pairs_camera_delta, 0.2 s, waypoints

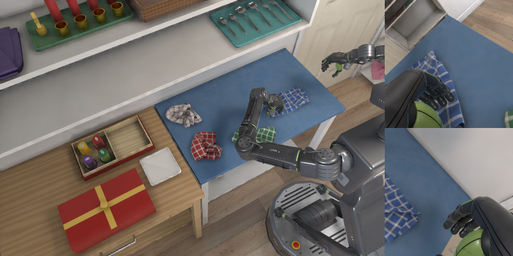R 690 -283 1594, 3 54 84, -67 -62 42, 40, tips 15 19 124, 21 74 125, 4 74 126, -12 75 121, -28 77 110. L 430 -80 1660, 7 53 85, -93 35 -14, 38, tips 15 -20 124, 21 -73 125, 4 -74 125, -12 -74 121, -27 -76 110. Base. Camera 2206, -4 -54 -84

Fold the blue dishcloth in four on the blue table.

R: position x=+0 y=+0 z=+0 rotation rx=+0.0 ry=+0.1 rz=+0.0 grip=-1 thumb thumb_x=+0 thumb_y=+0 thumb_z=+0 index index_x=+0 index_y=+0 index_z=+0 middle middle_x=+0 middle_y=+0 middle_z=+0 ring ring_x=+0 ring_y=+0 ring_z=+0 little little_x=+0 little_y=+0 little_z=+0 | L: position x=+0 y=+0 z=+1 rotation rx=-0.1 ry=+0.0 rz=+0.0 grip=+1 thumb thumb_x=+0 thumb_y=+0 thumb_z=+0 index index_x=+0 index_y=+0 index_z=+0 middle middle_x=+0 middle_y=+0 middle_z=+0 ring ring_x=+0 ring_y=+0 ring_z=+0 little little_x=+0 little_y=+0 little_z=+0
